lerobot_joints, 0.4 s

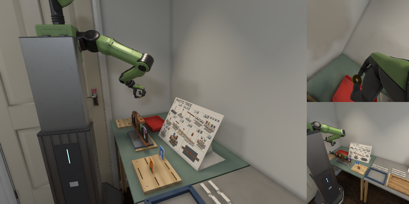R joints -43 62 128 -87 119, 272 -455 221, 9 -12 -99, 27 -95 14, 11, tips 18 28 107, 17 64 108, 6 44 63, -10 43 57. Torso joints 886. Base. Camera -1029 -347 558, 95 -15 -28, -17 -98 -3
{"j1.pos": -42.9, "j2.pos": 62.1, "j3.pos": 127.9, "j4.pos": -87.2, "j5.pos": 118.8, "grip.pos": 12, "thumb_x.pos": 17.8, "thumb_y.pos": 28.0, "thumb_z.pos": 106.9, "index_x.pos": 17.5, "index_y.pos": 64.1, "index_z.pos": 108.4, "middle_x.pos": 6.4, "middle_y.pos": 44.3, "middle_z.pos": 63.1, "ring_x.pos": -10.1, "ring_y.pos": 42.8, "ring_z.pos": 56.8, "t1.pos": 885.9, "forward.pos": 0.0, "left.pos": 0.0, "turn_left.pos": 0.0}

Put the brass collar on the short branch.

{"j1.pos": -42.2, "j2.pos": 61.3, "j3.pos": 128.0, "j4.pos": -87.9, "j5.pos": 118.3, "grip.pos": 0, "thumb_x.pos": 17.7, "thumb_y.pos": 36.9, "thumb_z.pos": 102.6, "index_x.pos": 19.5, "index_y.pos": 52.6, "index_z.pos": 102.8, "middle_x.pos": 6.4, "middle_y.pos": 44.4, "middle_z.pos": 63.0, "ring_x.pos": -10.1, "ring_y.pos": 42.8, "ring_z.pos": 56.2, "t1.pos": 885.9, "forward.pos": -77.9, "left.pos": 4.8, "turn_left.pos": -7.1}
